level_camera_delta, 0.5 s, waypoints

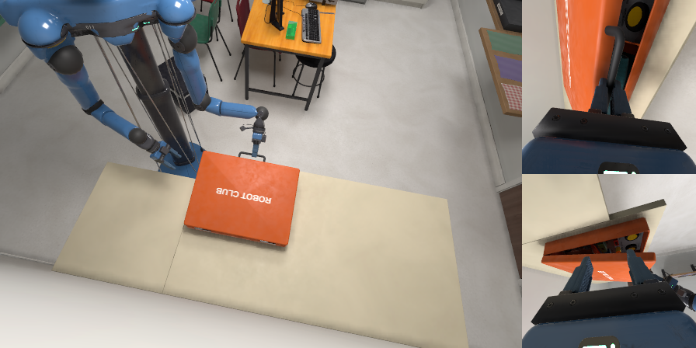R -385 1191 629, 60 79 -16, 26 0 96, 62. L 30 1217 701, -13 69 -72, 12 73 67, 12. Base. Camera 1377, 5 90 43, 100 -5 0

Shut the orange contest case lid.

R499500500500500500500 L500548509502501500497 B500500500
